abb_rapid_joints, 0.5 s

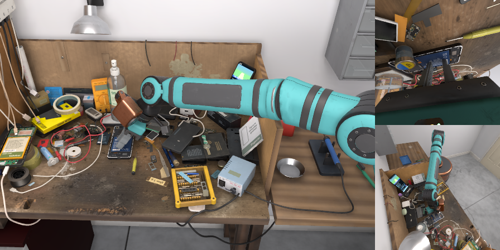R joints -57 37 69 27 48 -49, 560 913 24, -4 57 -82, -100 -5 1, 24. Camera -267 688 745, 79 2 -62, 3 -100 1
MoveAbsJ [-57.1,37.1,69.5,27.3,47.7,-49.5], vmax, fine, tool0;
g_MoveTo 24.3;

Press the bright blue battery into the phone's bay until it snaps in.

MoveAbsJ [-57.2,37.7,70.2,27.7,46.6,-50.2], vmax, fine, tool0;
g_MoveTo 24.1;
